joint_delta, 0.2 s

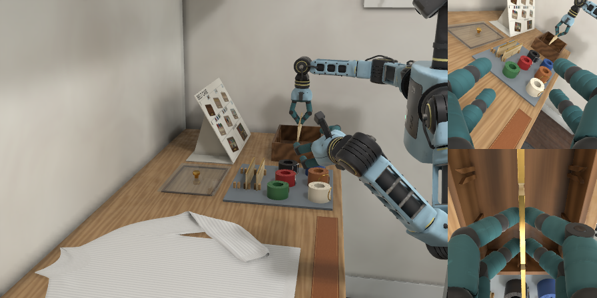R joints 75 79 -73 73 -94 91 -6, 450 -564 137, 1 -1 -100, -100 0 -1, 0, tips 19 -7 130, 19 7 130, -19 7 130, -19 -7 130. L joints -7 25 40 130 -71 91 -109, 373 247 280, 42 -89 -20, -79 -46 41, 59, tips 19 38 131, 19 -38 131, -19 -38 131, -19 38 131. Torso joints 727. Base. Camera 349 1396 629, 20 -93 -30, -98 -21 0

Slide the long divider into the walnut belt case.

R480498492496504471503500t500517491i500470479m500471480r500530478 L500499500500501500499501t500500500i500500500r500501500 B500500500
